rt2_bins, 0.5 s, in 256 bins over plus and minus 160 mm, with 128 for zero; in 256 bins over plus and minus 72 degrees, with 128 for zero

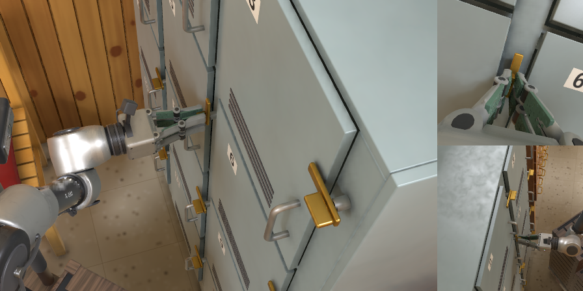R 303 521 1220, 70 71 0, 71 -70 0, 8. Camera 609 -73 2215, -20 48 -85, 89 45 4

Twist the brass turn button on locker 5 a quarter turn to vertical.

0 127 126 128 128 128 128 209
